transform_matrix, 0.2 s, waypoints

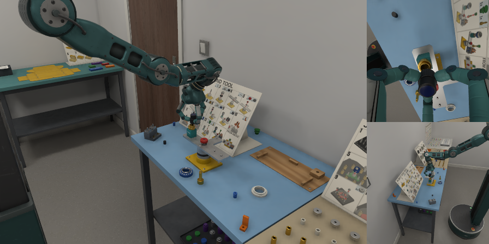R 577 98 1010, 1 -1 -100, 69 -72 2, 27, tips 0 -23 136, 19 11 135, -18 10 136. Base. Camera -56 -765 1529, 50 75 -44, 83 -56 -2
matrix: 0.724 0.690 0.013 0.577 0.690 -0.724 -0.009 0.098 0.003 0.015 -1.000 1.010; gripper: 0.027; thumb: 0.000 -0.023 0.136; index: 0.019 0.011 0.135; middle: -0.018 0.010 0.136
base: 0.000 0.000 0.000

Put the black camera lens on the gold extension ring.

matrix: 0.776 0.631 0.001 0.576 0.631 -0.776 0.003 0.110 0.003 -0.002 -1.000 1.004; gripper: 0.012; thumb: 0.000 -0.019 0.134; index: 0.013 0.004 0.131; middle: -0.011 0.004 0.131
base: -0.001 0.000 -0.001
